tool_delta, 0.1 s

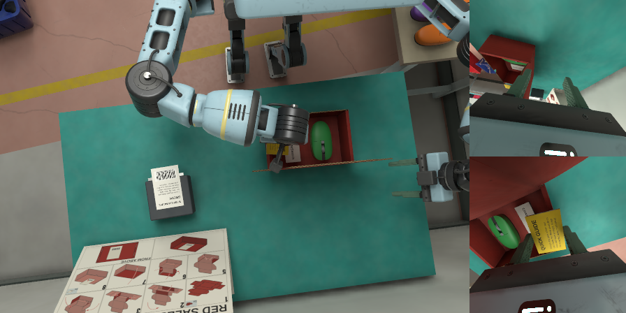R 128 953 111, 0 100 -1, -100 1 5, 59. L 423 906 2, -55 83 -4, 9 1 -100, 64. Base. Camera 1869, 1 100 7, 100 -1 0

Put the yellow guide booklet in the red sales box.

R507461503500500487496 L500500500500500500500 B500500500
